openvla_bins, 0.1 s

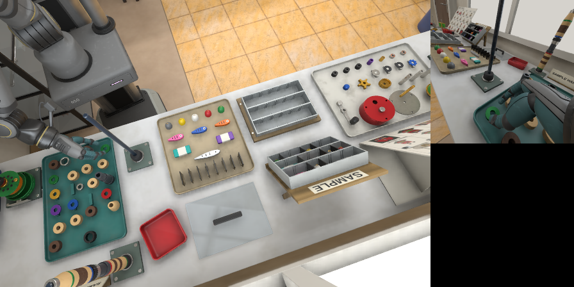R -360 14 689, 43 1 90, 64 70 -31, 16, tips 13 20 105, 13 59 106, 5 37 63. Base. Camera 1419, -6 -35 -93

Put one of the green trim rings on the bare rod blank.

128 129 130 128 128 128 51 128 128 128 128 128 128 128 128 128 128 128 128
